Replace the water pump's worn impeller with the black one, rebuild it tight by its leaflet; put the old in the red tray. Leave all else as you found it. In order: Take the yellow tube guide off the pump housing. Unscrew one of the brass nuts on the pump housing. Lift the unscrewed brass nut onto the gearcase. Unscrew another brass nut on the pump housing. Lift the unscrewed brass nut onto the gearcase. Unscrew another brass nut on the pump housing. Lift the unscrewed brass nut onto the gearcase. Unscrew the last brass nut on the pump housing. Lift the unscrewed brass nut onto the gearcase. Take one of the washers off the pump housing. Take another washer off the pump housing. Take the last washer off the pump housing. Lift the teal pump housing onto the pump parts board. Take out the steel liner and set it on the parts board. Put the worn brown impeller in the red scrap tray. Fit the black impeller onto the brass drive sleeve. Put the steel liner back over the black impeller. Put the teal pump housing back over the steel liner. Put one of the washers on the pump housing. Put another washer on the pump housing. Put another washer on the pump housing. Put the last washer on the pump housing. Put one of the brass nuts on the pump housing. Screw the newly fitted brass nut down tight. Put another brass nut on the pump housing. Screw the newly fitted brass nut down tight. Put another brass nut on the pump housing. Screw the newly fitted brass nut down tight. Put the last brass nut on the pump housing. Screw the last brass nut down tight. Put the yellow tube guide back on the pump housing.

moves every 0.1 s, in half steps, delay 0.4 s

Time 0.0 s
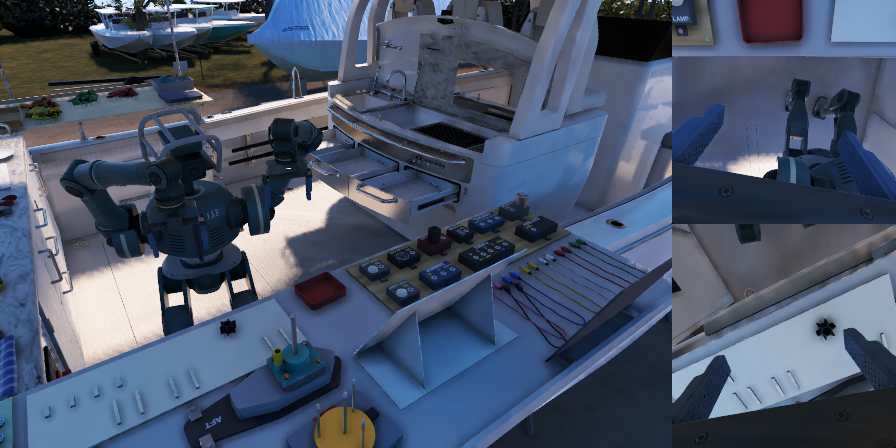C531 R399658483499600500594501534110e332619511 L464648534500600500406500465110e474621603

hold
R500498500 L500498500
R500490500e500490500 L500490500e500490500
R500480500e500480500 L500480500e500480500
R500472500e500470500 L500472500e500470500
R500466500e500464500 L500464500e500464500
R500456500e500460500 L500456500e499460499
R500448500e503460500 L500450500e497458497
R500452500e503460500 L500452500e497458497
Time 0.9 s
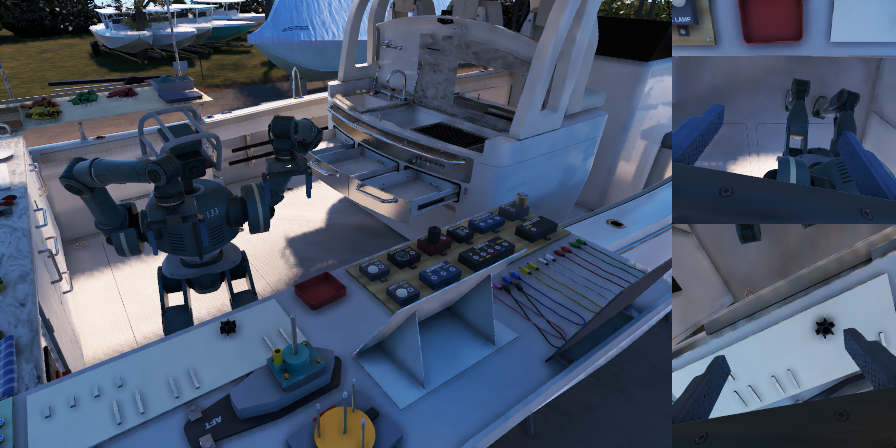C531 R399654483499600500594501534110e332615511 L464645534500600500406500465110e474618603

R500460500e501460501 L500458500e500460500
R500462500e500460500 L500462500e500460500
R500462500e499460499 L500464500e501460501
R500462500e499460499 L500462500e501460501
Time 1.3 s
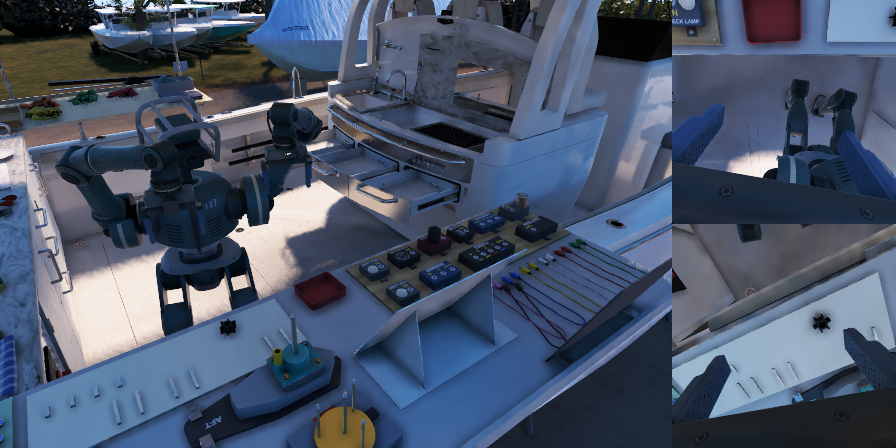C531 R399644483500600500594500534110e332606512 L464634534500600500406500465110e474608603

R500460500e500460500 L500458500e500460500
R500460500e500460500 L500460500e500460500
R500458500e501460501 L500460500e500460500
R500460500e500460500 L500460500e500460500
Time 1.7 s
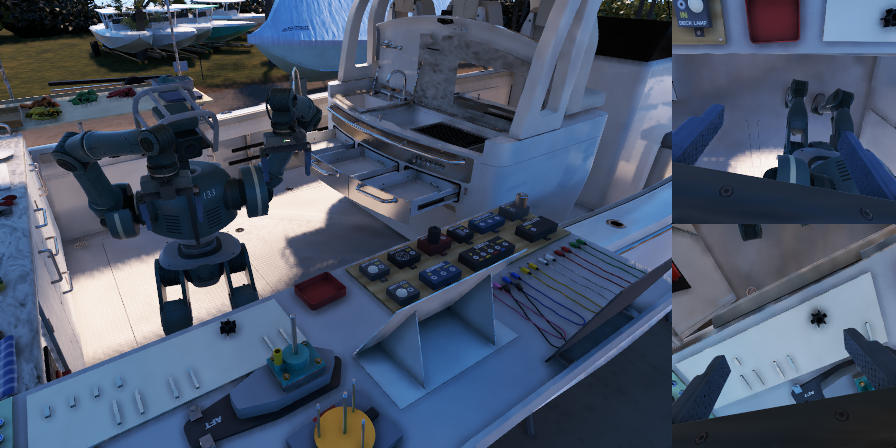C531 R399635483499600500594501534110e332597511 L464626534500600500406500465110e474599603

R500464500e500460500 L500462500e500460500
R500462500e500460500 L500462500e500460500
R500460500e500460500 L500462500e500460500
R500460500e500460500 L500460500e500460500
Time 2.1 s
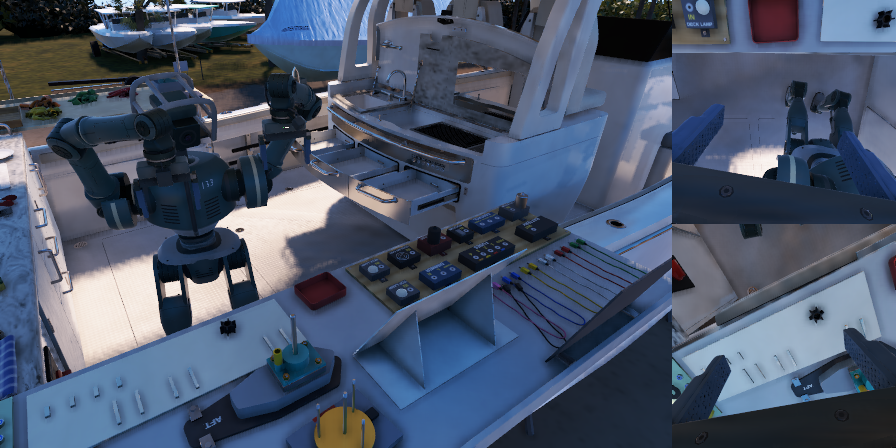C531 R399626483499600500594501534110e332588512 L464616534500600500406500465110e474590603

R500460500e500460500 L500458500e500460500
R500460500e500460500 L500460500e500460500
R500460500e500460500 L500462500e500460500
R500460500e500460500 L500460500e500460500
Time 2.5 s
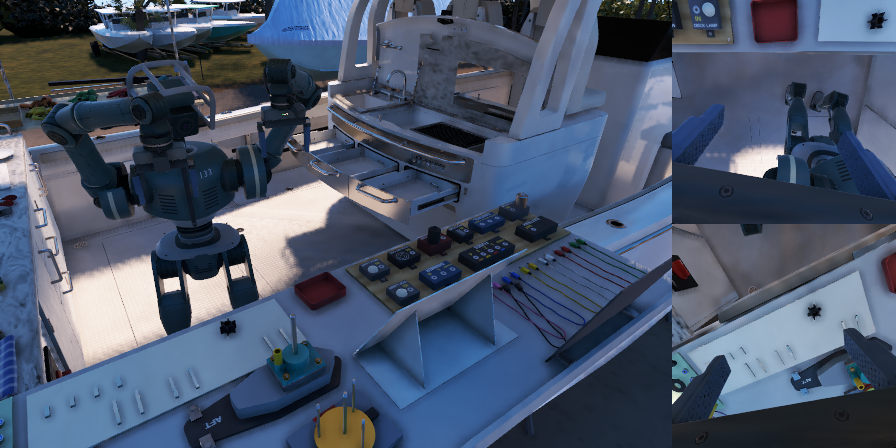C531 R399617483499600500594501534110e332579512 L464608534500600500406500465110e474581603

R500460500e500460500 L500460500e500460500
R500460500e500460500 L500460500e500460500
R500462500e500460500 L500460500e500460500
R500462500e500460500 L500462500e501460501
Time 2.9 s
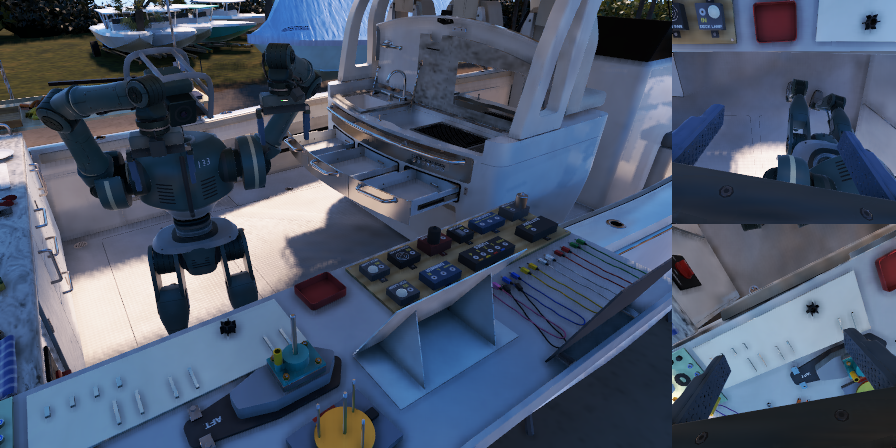C531 R399608483499600500594501534110e332570512 L464599534500600500406500465110e474573603

R500468500e497460500 L500468500e503462503
R500476500e496464498 L500476500e505468503
R500486500e497478497 L500486500e504480502
L500494500
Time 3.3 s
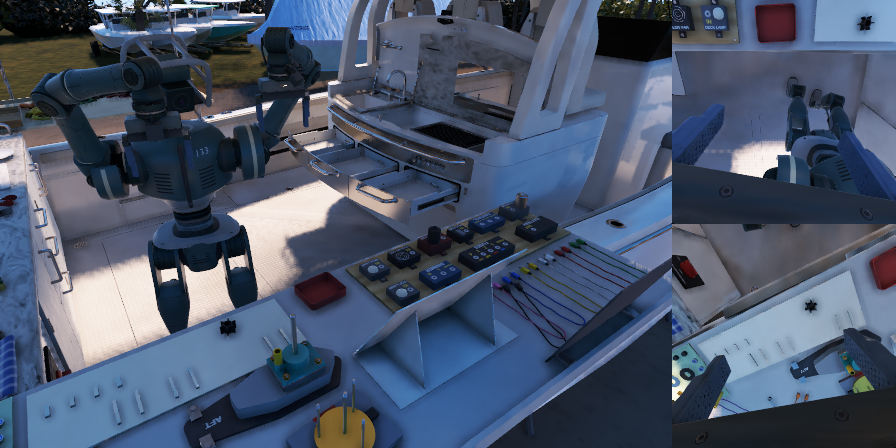C531 R399600483499600500594501534110e332561512 L464590534500600500406500465110e474564603

hold
R500498500
hold
R500498500
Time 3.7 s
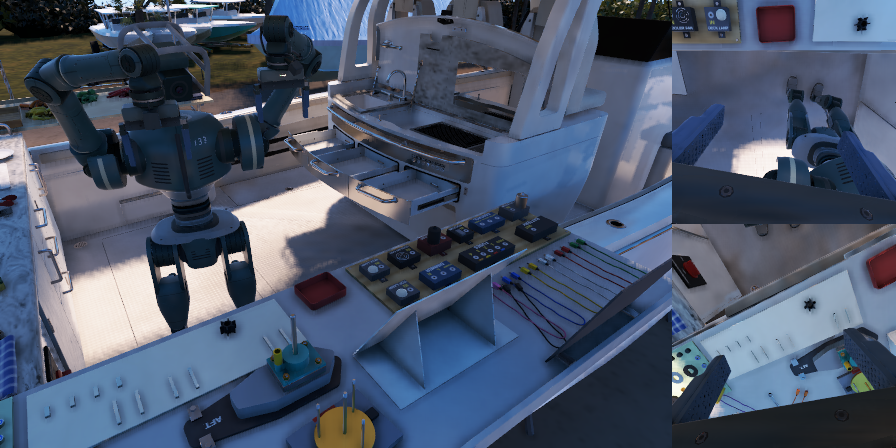C531 R399595483499600500594501534110e332556511 L464586534500600500406500465110e475559604

B500500501
B501503506
B504507515
B506511526
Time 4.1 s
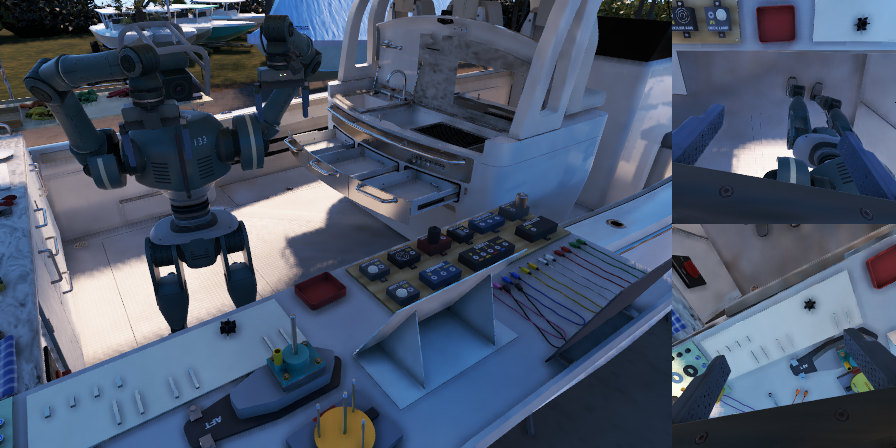C531 R399595483499600500594501534110e332556511 L464585534500600500406500465110e475559603

B508516536
B510520545
B512524553
B513527560
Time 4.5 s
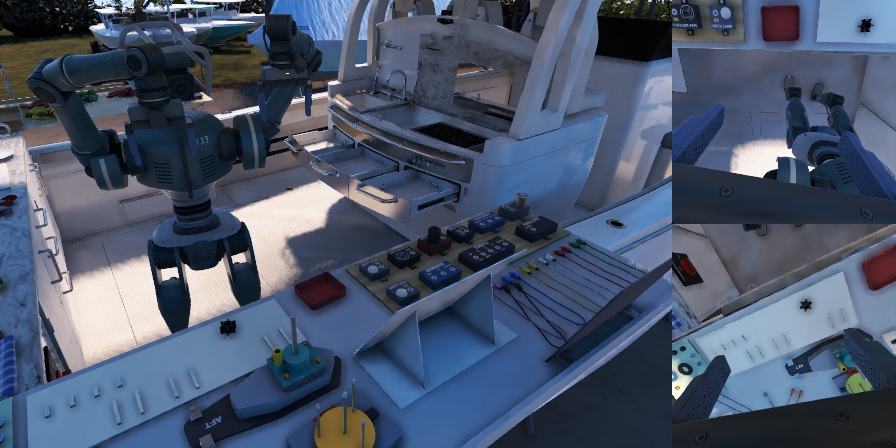C531 R406595483500600500592500539110e338556509 L468585538500600500408500461110e477559608

B515530566
B516532571
B516533575
B516534577
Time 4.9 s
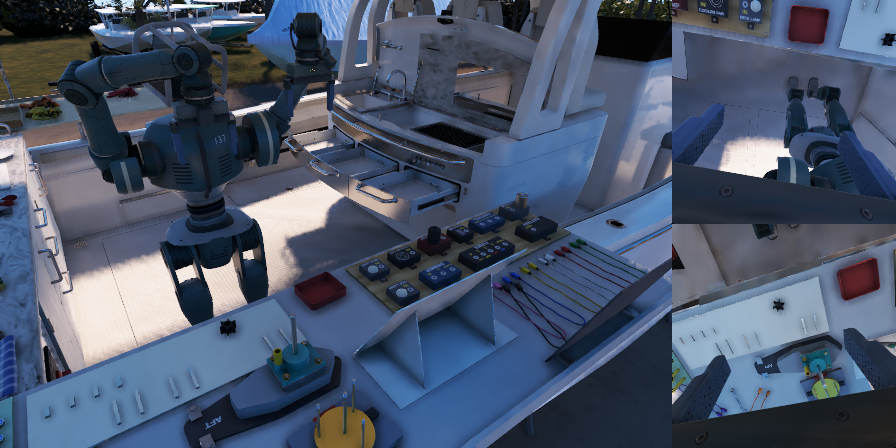C531 R433595489500600500585500553110e362556504 L486585553500600500415500447110e483559623

B516535578
B516535578
B516534576
B515533572
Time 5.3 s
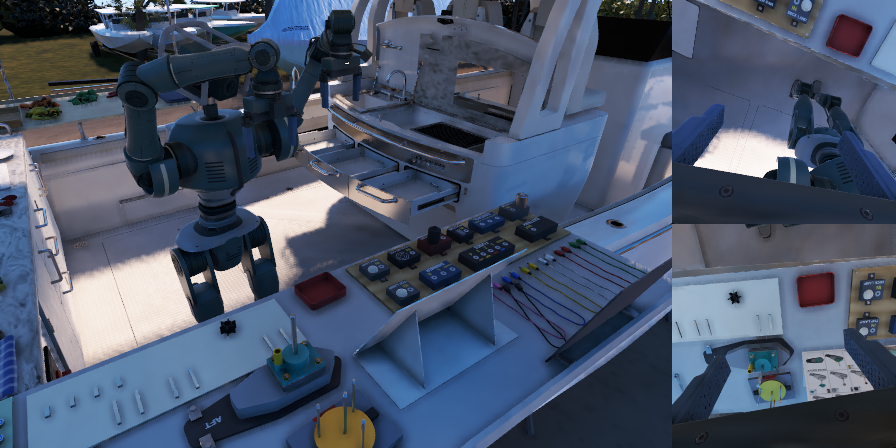C531 R470595505499600500571501571110e396556503 L506585579500600500429500429110e487559647

B514531568
B513528563
B512524556
B511521547
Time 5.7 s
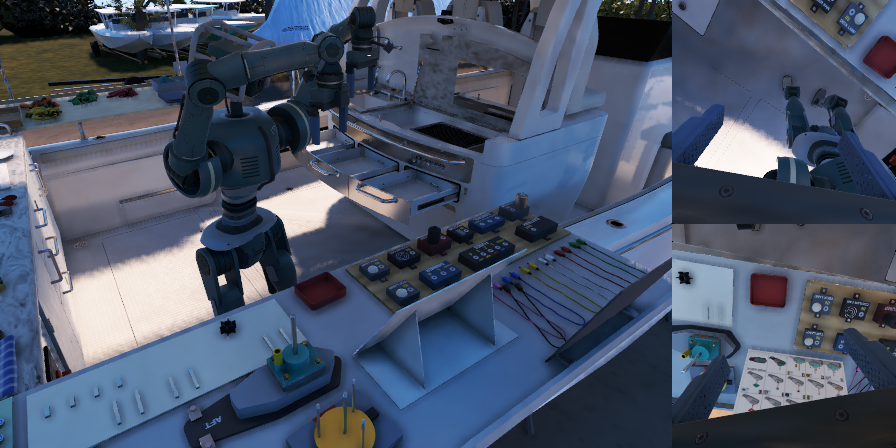C531 R502595530499600500552501585110e431556510 L521585610500600500448500415110e486559671

B509517538
B507513529
B505508520
B502504510
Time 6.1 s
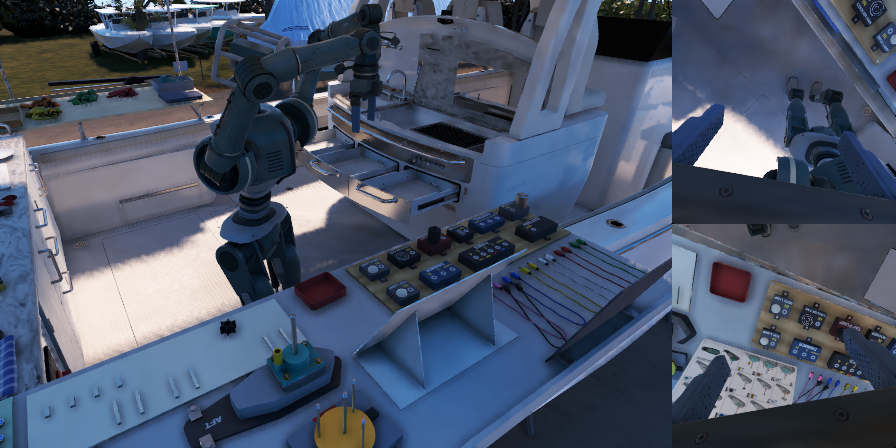C531 R522595553499600499537501593110e456556521 L526585635500600500464500407110e482559689

hold
hold
hold
hold
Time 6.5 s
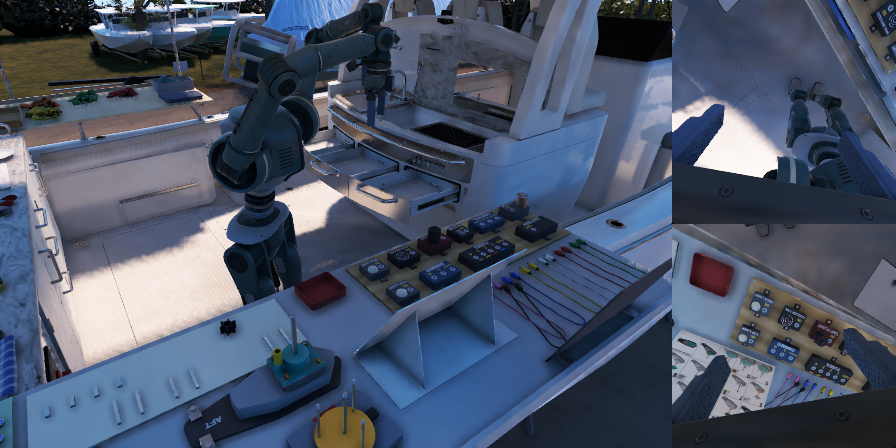C531 R529595562500600499530501595110e464556526 L527585645500600500470500405110e479559696

R494508484500516500460
R485518462500530500460
R476524441500534500460e472504445
R473530428500536500460e473516425
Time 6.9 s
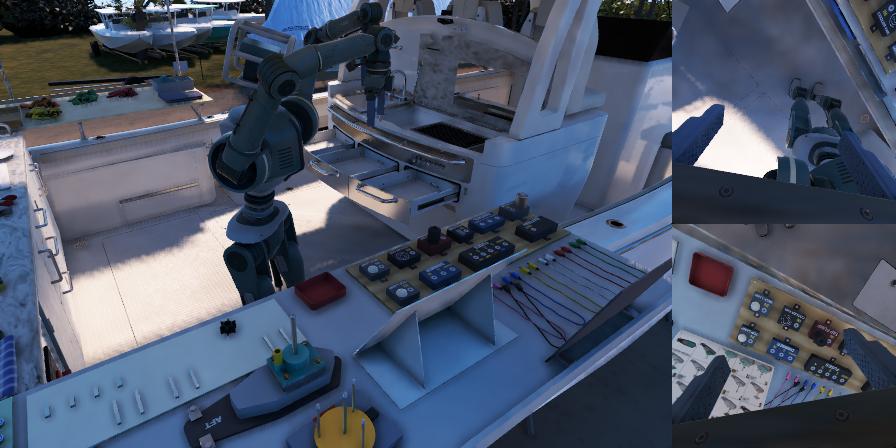C531 R528595562500600499531501595110e464556526 L527585644500600500470500405110e479559695

R471536419500536500460e468522419
R468540413500534500460e462528419
R465540410500534500461e459532421
R465540410500536500500e459540424
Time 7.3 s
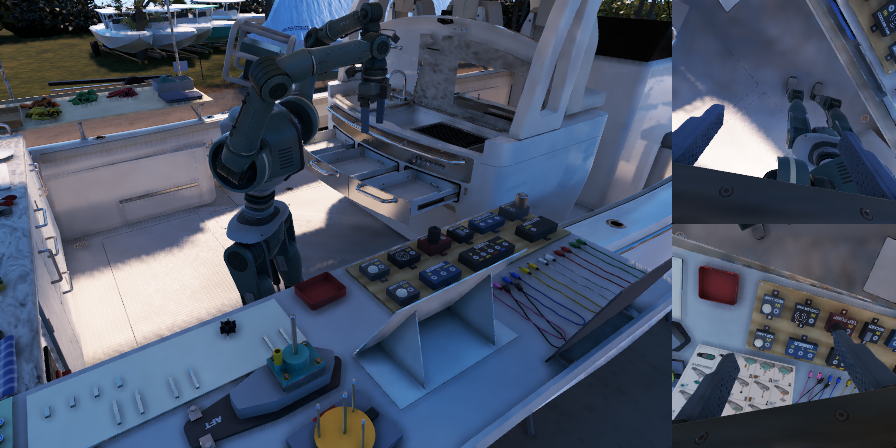C531 R524600550500600500553501585082e459557514 L527585644500600500470500405110e479559695

R467538412500536500500e459544430
R468540410499534501500e460550434
R467540409499534501500e458552438
R465540410500536500500e454550445
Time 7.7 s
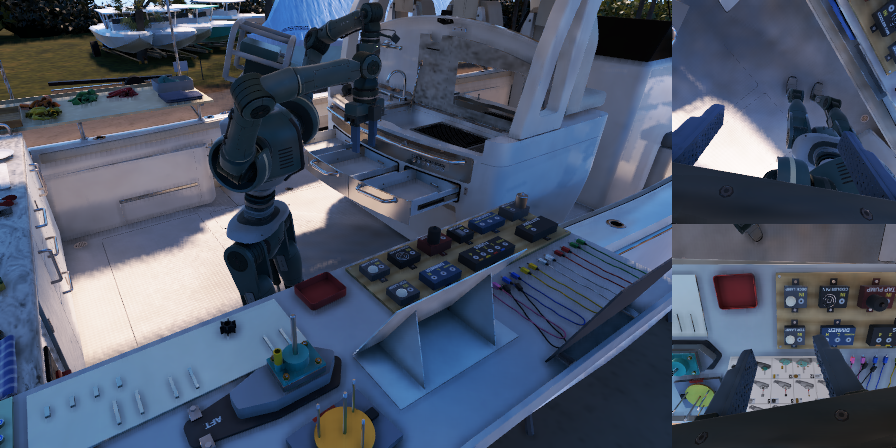C531 R516609530500600500574500567046e450565497 L527585644500600500470500405110e479559696

R465540410500536500500e455558449
R467540412500534500500
R467540412499534501500
R467538412499534501500
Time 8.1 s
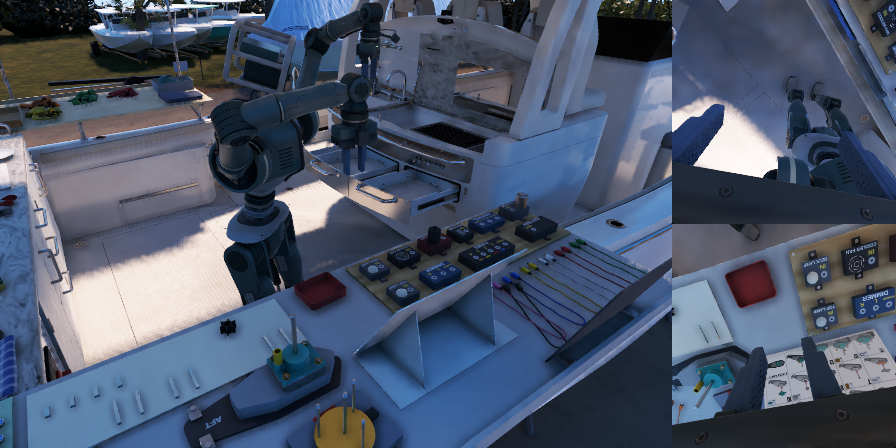C531 R509618510500600500589500545034e440576483 L527585644500600500470500405110e479559695

R467540412500536500500e459562469
R465540410500536500500
R465540410500534500500
R467540412500534500500
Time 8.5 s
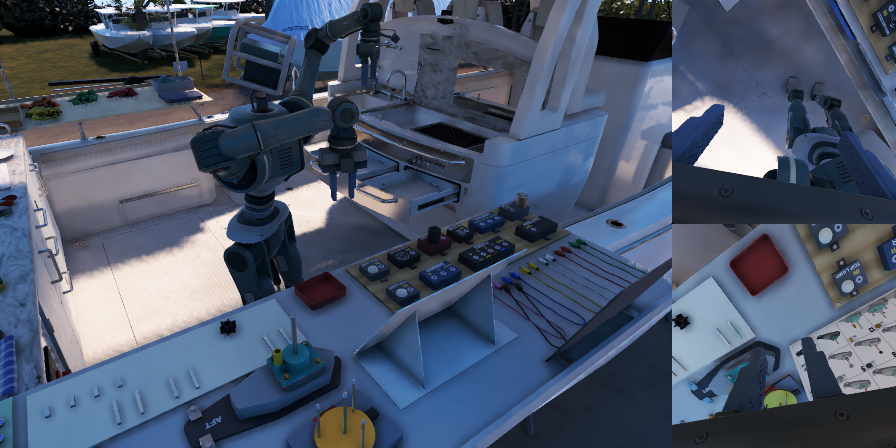C531 R502627491500600500598500520034e430588474 L527585644500600500470500405110e479559695

R464540412499536501500
R465540410499536501500
R467540412500534500500
R467540412500534500500
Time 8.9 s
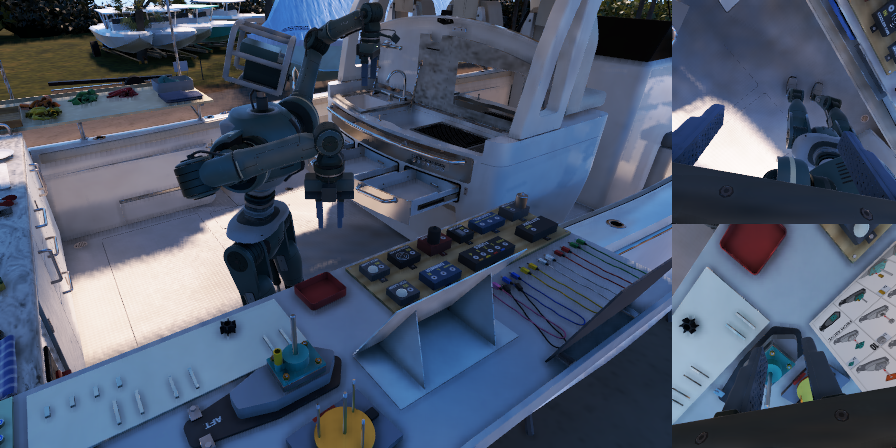C531 R494636471500600501600500493034e421601469 L527585644500600500470500405110e479559695

R468538416499536501500
R472534423499536501500
R478528439499534499500
R483520457499532499500
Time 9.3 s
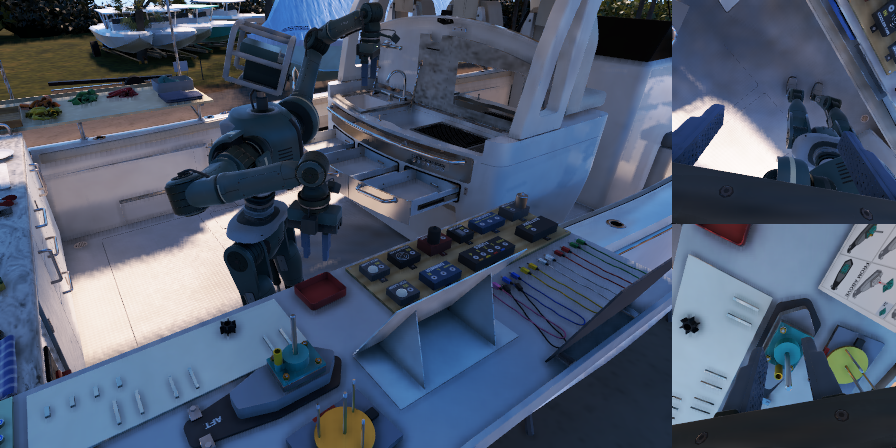C531 R487645451500600501594500466034e416610468 L527585644500600500470500405110e479559695

R493510477500520500500
R499502493499506501500
hold
hold
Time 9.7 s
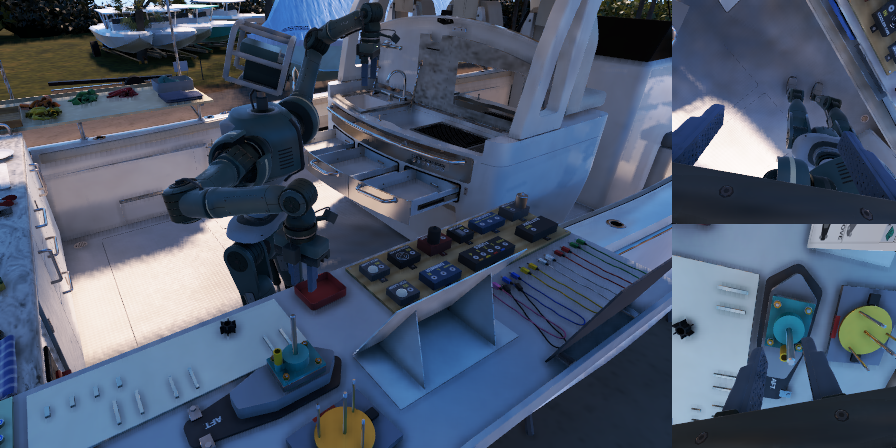C531 R481652437500600500582500443034e414613468 L527585644500600500470500405110e479559695

R488510489
R474522477
R461536465
R453546456
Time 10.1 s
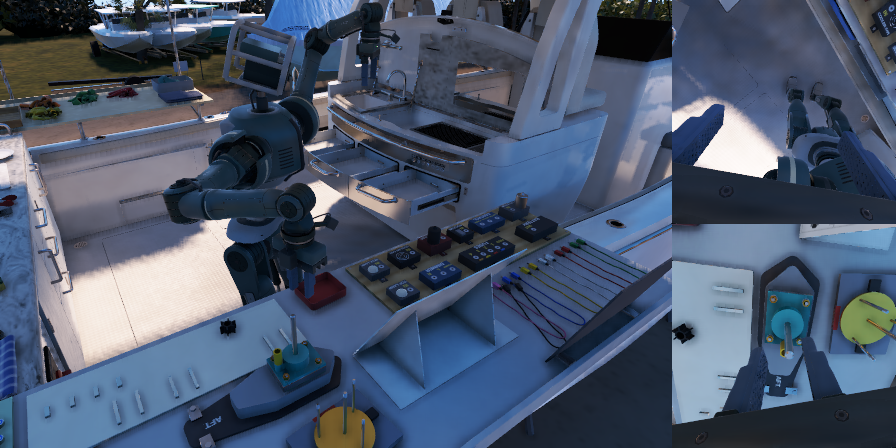C531 R481652436500600500580500440034e415613468 L527585644500600500470500405110e479559695

R450560456
R457574464
R474588477
R492592491499498501500
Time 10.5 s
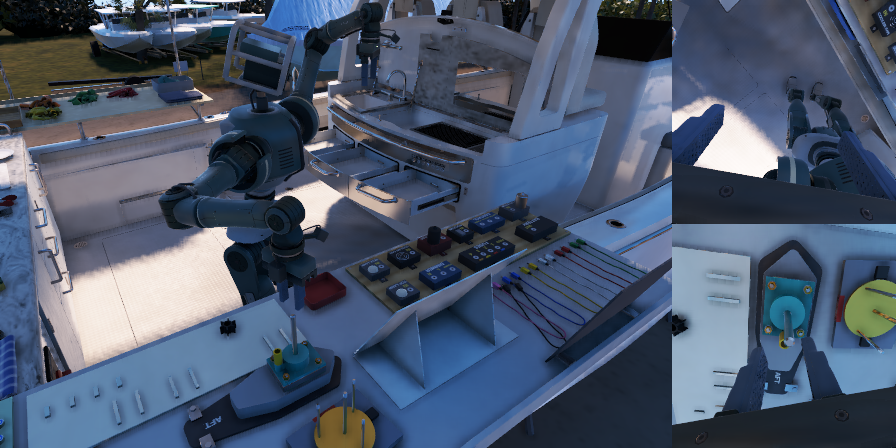C531 R473659429500600500580500441034e411618468 L527585644500600500470500405110e479559695

R499576499
R500554500
R500536500
R500526500
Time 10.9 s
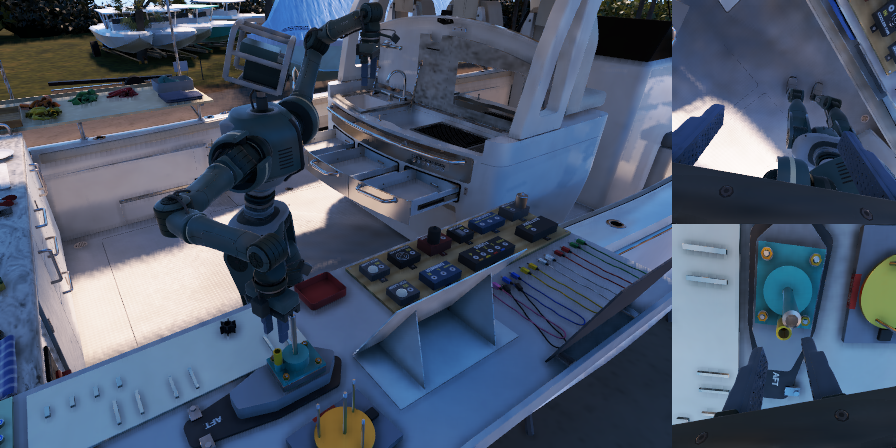C531 R467678424499600500581501441034e407623469 L527585644500600500470500405110e479559695

R500518500
R500512500
R500506500
hold
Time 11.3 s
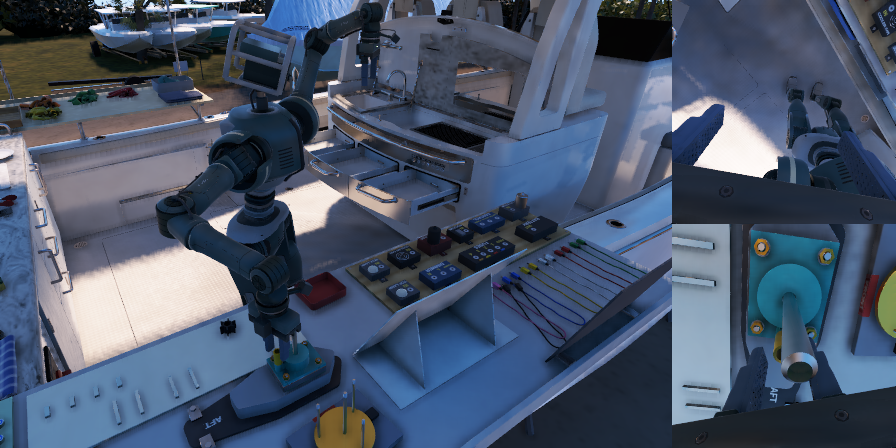C531 R467687424499600500581501441034e408623469 L527585644500600500470500405110e479559695

hold
R501500501500500500475
hold
hold
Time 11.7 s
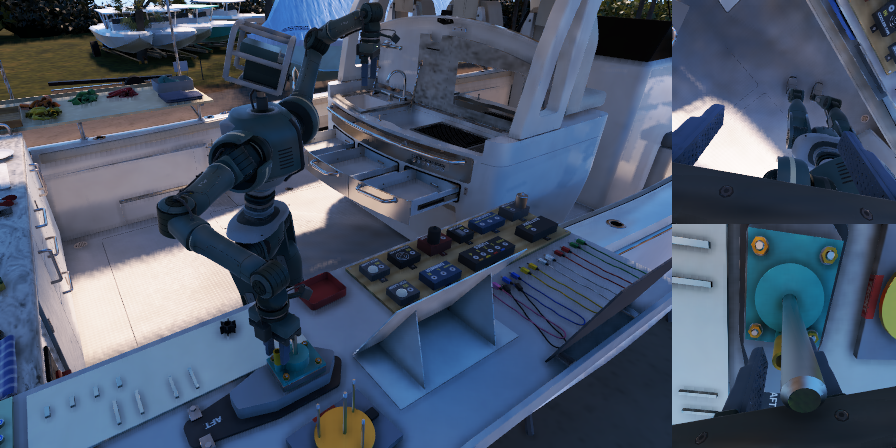C531 R467689424499600500581501441034e408623469 L527585644500600500470500405110e479559695

hold
hold
hold
hold
R501498499
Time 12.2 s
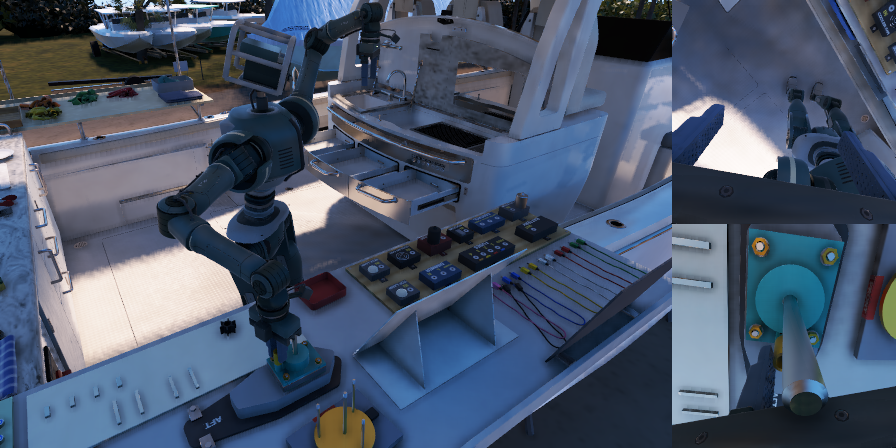C531 R467689424499600500581501441018e408623469 L527585644500600500470500405110e479559695

R501494499
R501488499
R501480499
R500474500
R500472500
R497484500
hold
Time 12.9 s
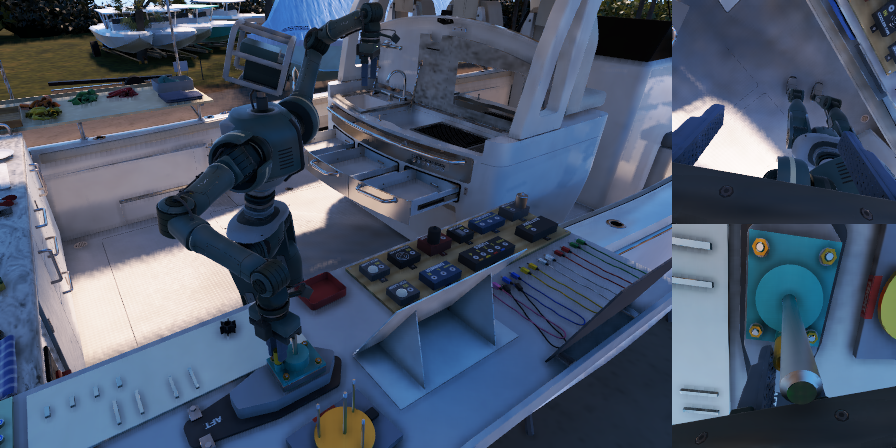C531 R467687424499600500581501441018e408623469 L527585644500600500470500405110e479559695

R500500500
hold
R499500499
R487500488
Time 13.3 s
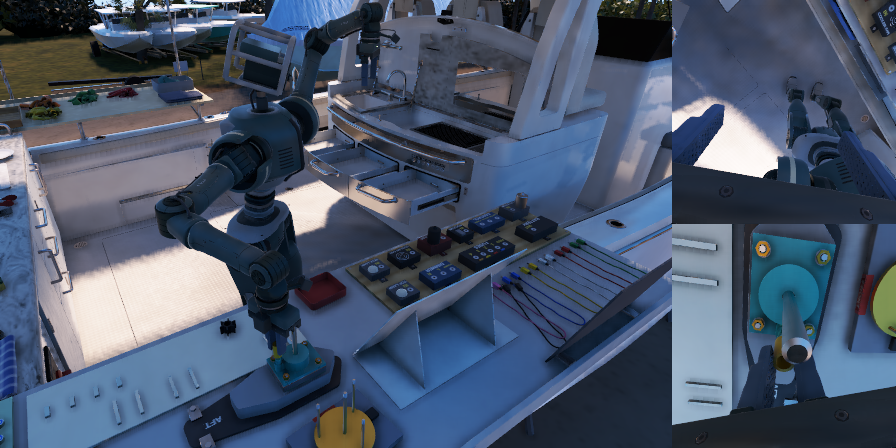C531 R467683424499600500581501441018e407623469 L527585644500600500470500405110e479559695

R470502476
R451514466
R437526460
R430536455
R427544455
R429552456499500499500e494498500
